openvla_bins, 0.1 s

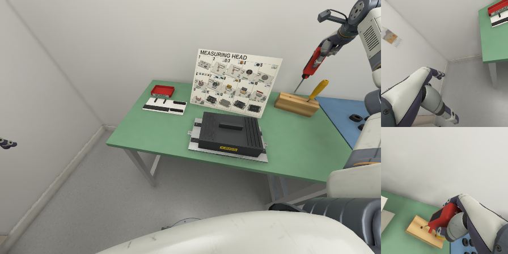R 573 -297 585, 0 65 76, 48 -67 57, 36, tips 15 20 124, 24 71 125, 6 71 125, -10 42 56, -22 42 51. L -521 93 345, -1 66 75, 42 69 -59, 96, tips 15 12 123, 23 -106 124, 7 -106 126, -10 -41 66, -22 -39 59. Base. Head -13 49. Camera 509, 0 -66 -76

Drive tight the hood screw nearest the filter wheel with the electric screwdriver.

128 128 128 128 128 128 55 128 128 128 128 128 128 128 128 128 128 128 128 128 128 128 128 128 128 128 128 128 255 128 128 128 128 128 128 128 128 128 128 128 128 128 128 128 128 128 128 128 128
